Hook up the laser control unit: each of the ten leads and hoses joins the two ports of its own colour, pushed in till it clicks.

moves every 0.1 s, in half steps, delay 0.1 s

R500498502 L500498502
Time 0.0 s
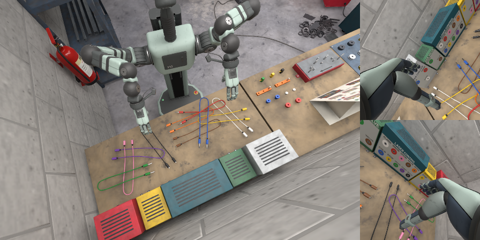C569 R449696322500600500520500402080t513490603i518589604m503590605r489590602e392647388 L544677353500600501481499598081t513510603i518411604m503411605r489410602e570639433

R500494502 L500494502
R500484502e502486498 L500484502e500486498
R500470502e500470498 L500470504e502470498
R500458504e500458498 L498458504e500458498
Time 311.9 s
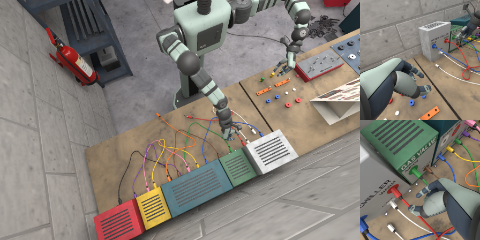C569 R559731313575566505450561438012t513522605i513557605m506536562r492534556e498635362 L625712397444581480467500594012t512478604i513443605m506464562r492466555e638668499

R431496534488426512500
R425500536486428510500
R417504538484428508500
R411506542484426506500
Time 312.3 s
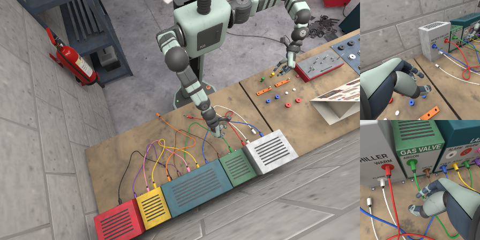C569 R543732322559574534487550414012t513522605i513557605m506536562r492534556e486629362 L625712397444581480467500594012t512478604i513443605m506464562r492466555e638668499

R403510544484426504500
R399514544482426500500
R397516543482428498500
R393520545482428496500
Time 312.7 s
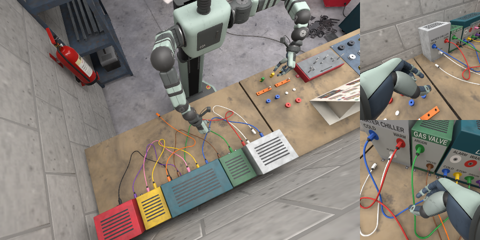C569 R521735331535580550534538414012t513522605i513557605m506536562r492534556e473629361 L625712397444581480467501594012t512478604i513443605m506464562r492466555e638668499

R395522545484428494500
R393524545484428494500
R393526543486428492500
R393530543486426488500
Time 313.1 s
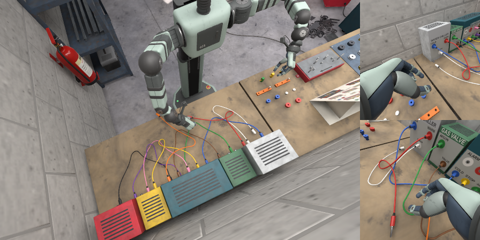C569 R497740341512584552576527440012t513522605i513557605m506536562r492534556e462633360 L625712397445581480467501594012t512478604i513443605m506464562r492466555e638668499

R395532543488426486500
R399532542490428486500
R405534540492428486500
R409536538494426484500
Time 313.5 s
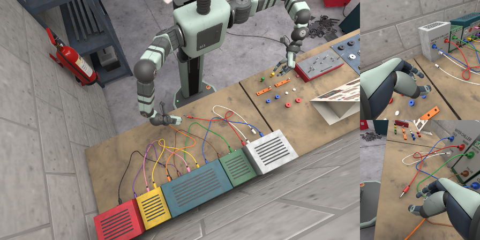C569 R474747349493588547598514488012t513522605i513557605m506536562r492534556e457643356 L625712397445581480467500594012t512478604i513443605m506464562r492466555e639668499

R415536534496426482500
R423538530498428482500
R429542528500432484500
R439542525500440486500
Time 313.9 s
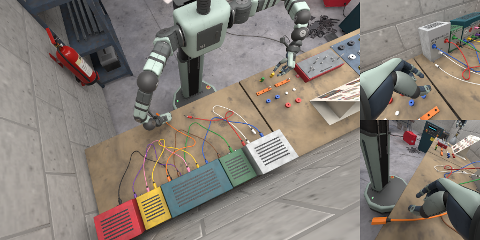C569 R457756355482590540592501540012t513522605i513557605m506536562r492534556e457656353 L625712397445581480467500594012t512478604i513443605m506464562r492466555e639668499

R453540521502454490500
R466534515502470494500
R478526509500484496500
R488518506
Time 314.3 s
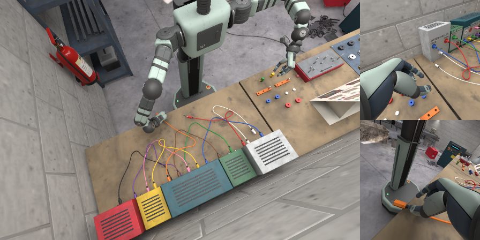C569 R449764358478591536578495562012t513522605i513557605m506536562r492534556e459666351 L625712397445581480467500594012t512478604i513443605m506464562r492466555e639668499

hold
hold
hold
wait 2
R502500502
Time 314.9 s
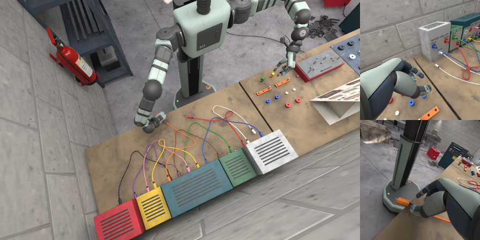C569 R449765358478591536578495562012t513522605i513557605m506536562r492534556e459667351 L625712397445581480467500594012t512478604i513443605m506464562r492466555e639668499

hold
hold
hold
R496502506502496502500
R492506508504492504500
